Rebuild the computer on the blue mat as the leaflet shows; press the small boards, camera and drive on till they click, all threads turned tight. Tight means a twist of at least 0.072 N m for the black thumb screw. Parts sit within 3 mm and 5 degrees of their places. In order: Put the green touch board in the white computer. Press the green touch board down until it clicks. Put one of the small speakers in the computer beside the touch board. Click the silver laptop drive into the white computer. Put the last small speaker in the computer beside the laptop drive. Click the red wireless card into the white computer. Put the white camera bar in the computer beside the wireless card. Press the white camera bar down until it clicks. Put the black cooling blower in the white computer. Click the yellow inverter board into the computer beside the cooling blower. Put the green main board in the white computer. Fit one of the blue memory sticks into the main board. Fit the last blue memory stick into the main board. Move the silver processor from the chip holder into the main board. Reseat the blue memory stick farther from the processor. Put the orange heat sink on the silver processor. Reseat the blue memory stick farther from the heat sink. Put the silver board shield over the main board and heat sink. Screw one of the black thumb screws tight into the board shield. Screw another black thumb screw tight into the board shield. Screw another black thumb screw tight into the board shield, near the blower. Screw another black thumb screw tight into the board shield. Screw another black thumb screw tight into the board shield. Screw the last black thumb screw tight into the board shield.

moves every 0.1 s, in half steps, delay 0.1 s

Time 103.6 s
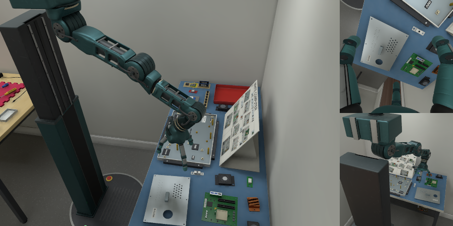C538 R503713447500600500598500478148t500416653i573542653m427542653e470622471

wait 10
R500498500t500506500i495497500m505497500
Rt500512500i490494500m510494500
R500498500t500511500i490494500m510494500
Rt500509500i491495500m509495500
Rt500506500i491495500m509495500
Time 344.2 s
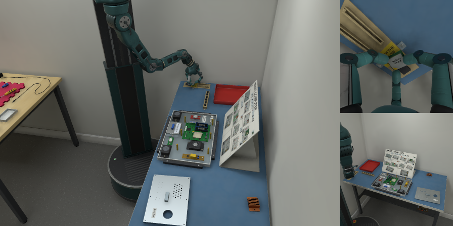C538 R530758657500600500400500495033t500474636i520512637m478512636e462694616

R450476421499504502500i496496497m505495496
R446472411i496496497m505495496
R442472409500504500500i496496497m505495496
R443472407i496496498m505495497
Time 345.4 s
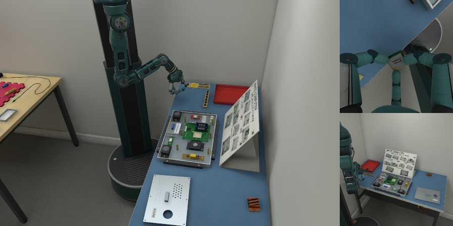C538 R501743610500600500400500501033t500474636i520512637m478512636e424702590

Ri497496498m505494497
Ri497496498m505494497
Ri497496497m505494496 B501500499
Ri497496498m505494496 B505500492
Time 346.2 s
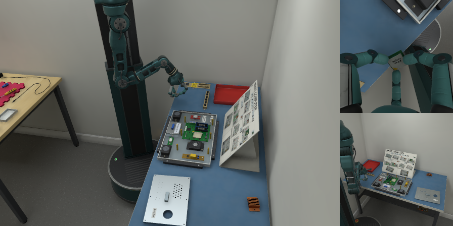C538 R502743599500600499400500509033t500474635i520512636m478512636e423702586

R500500494i497496498m504494497 B540497427
Ri497496498m504494497 B541497425
Ri497496498m504494497 B540497428
Ri497496498m504494497 B537498435
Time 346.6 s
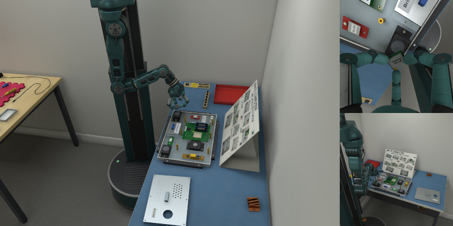C538 R502743567499600499404499529033t500474635i520512637m478512636e422702572

Ri497496497m504494496 B531498444
Ri497496497m504494496 B524499458
Ri497496498m504494497 B515499474
R500498506i497496498m504494497 B506500491
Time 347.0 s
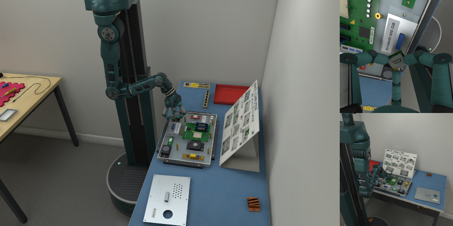C538 R497743545499600500410500543033t500474635i520512636m478512636e419702560

Rt500505498i497496498m504494497 B504500505
Ri497496498m504494497 B509500517
Ri497496498m504494497 B517500528
R500502494t500504498i497496498m504494497 B524501539
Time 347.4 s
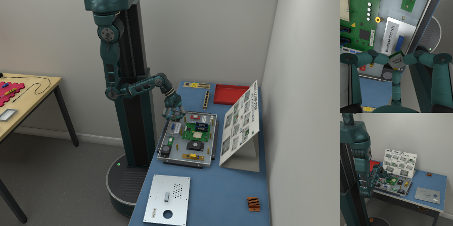C538 R498742545499600499409500541033t500474636i520512637m478512636e418702557

Ri497496497m504494497 B530501549
R500500498500498500500i497496498m504494497 B536502558
Ri497496498m504494497 B541502565
R502500502i497496498m504494497 B545503571
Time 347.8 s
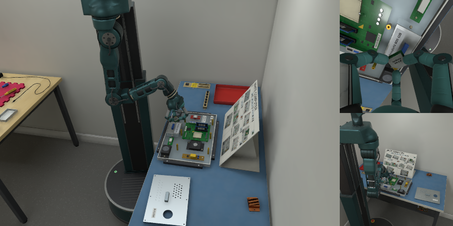C538 R501743541500600499404500527033t500474636i520512636m478512636e420702544

Ri497495498m504494497 B548503577
Ri497495497m504494497 B551504582
Ri497495497m504494497 B553504585
Ri497495497m504494497 B554504585
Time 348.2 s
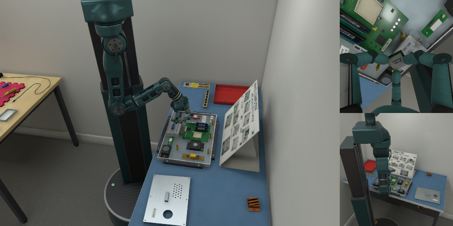C538 R507743538500600499400500505033t500475636i520512637m478512636e428702523

Ri497495497m504494497 B554504585
Ri497495498m504494497 B553504584
Ri497495498m504494497 B551504582
Ri497495497m504494497 B548504577
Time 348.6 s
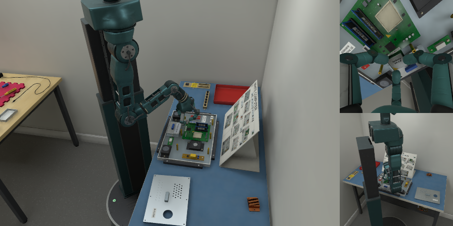C538 R515743535500600499402500481033t500475636i520512637m478512636e441702502

Ri497495497m504494497 B545504571
Ri497495497m504494497 B541503563
Ri497495497m504494497 B536502555
Ri497495497m504494497 B530502546
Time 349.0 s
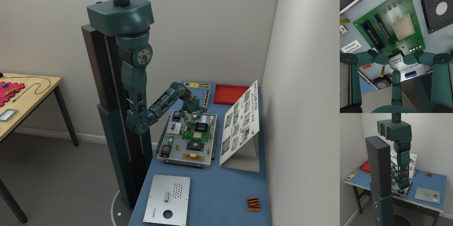C538 R522743535500600499408500462033t500474636i520512636m478512636e456702488

Ri497495497m504494497 B524502538
Ri497495497m504494497 B518501527
Ri497495497m504494497 B511501516
R500500500i497495497m504494497
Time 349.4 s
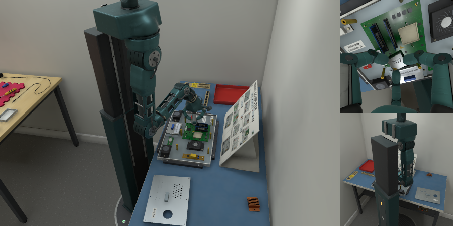C538 R525743535500600499412500453033t500474636i520512636m478512636e466702481

Ri497495497m504494497
R498498501500502500500i497495498m504494497
Ri497495498m504495497
Ri497495498m504495497
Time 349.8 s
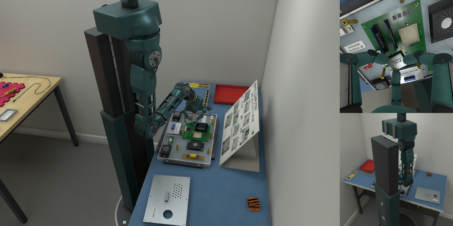C538 R525743535500600499412500453033t500474636i520512636m478512636e467702480

Ri497495497m504495497
Ri497495497m504495497
Ri497495497m504495497
Ri497495497m504495497
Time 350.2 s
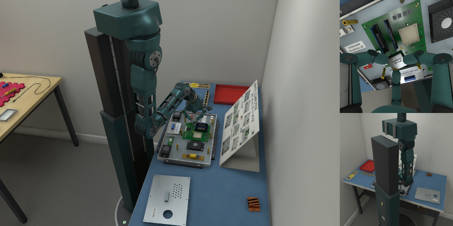C538 R526743535500600499412500453033t500474636i520512636m478512636e467702480

Ri497495497m504495497
Ri497495498m504495498
R504504489500504500500i497495498m504495498
R508508475500510500500i497495498m504495498
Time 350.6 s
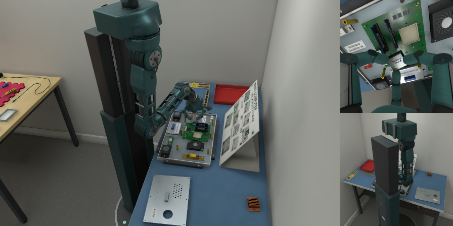C538 R526743535500600499412500453033t500474636i520512636m478512636e467702480

R513520459500518500500i497495497m504495497
R517530448500522500500i497495497m504495497
R515540452500520500500i497495497m504495497
R511542466500514500500i497495498m504495497
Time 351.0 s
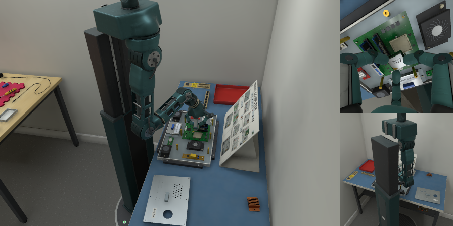C538 R528747527500600499406499465033t500474636i520512636m479512637e464702478

R505536483i498495498m504495497
R502522493i498495498m504495497
R500510500500500497500i497495497m504495497
R500504500i497495497m504495497
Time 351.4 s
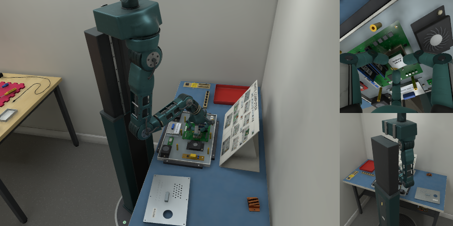C538 R530754523500600499405499469033t500474636i520512637m479512637e461701478

Ri497495498m504495497
Ri498495498m504494497
Ri498495498m504494497
Ri497495497m504494496
Ri497495497m504494496
R501502502498502504500i497495497m504494496
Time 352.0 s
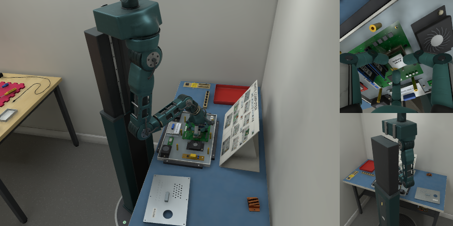C538 R529754523500600499405500469033t500474636i520512637m479512636e461701477

R500504503495506507500i498495497m504494497
R500508503495506507500i498495497m504494497
R498514501i498495498m504494497
R500516500i498495498m504494497
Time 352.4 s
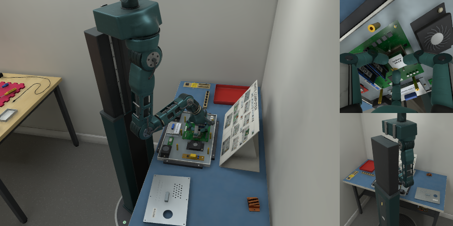C538 R529755524497600497404496472033t500474636i520512636m478512636e463702479

R500514500i498495498m504494497
R500510500i498495498m504494497
R500506500t500505498i497495498m504495497
Ri497495498m504495497
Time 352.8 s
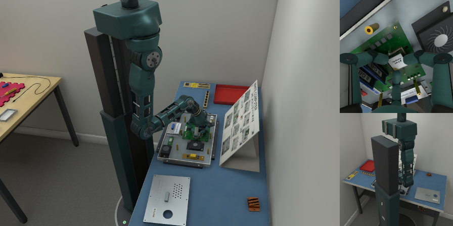C538 R529757524497600497404496472033t500475635i521512636m479512636e463702479

Rt500504498i497495498m504495497
Ri497495498m504495497
Rt500502499i499498499m502497498
R500502500t500499500i500500501m500500501
R500500500i501501500m499501500
Rt500498500i502501500m498501500
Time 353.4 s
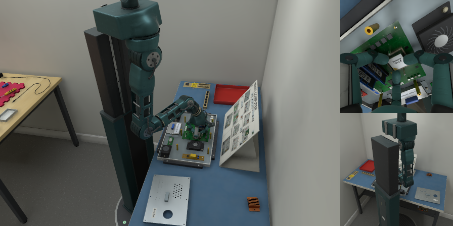C538 R530757524497600497404496472033t500474635i521512636m478512636e463702479

Rt500499500
Ri502501500
R500492500t500500501
R500478500
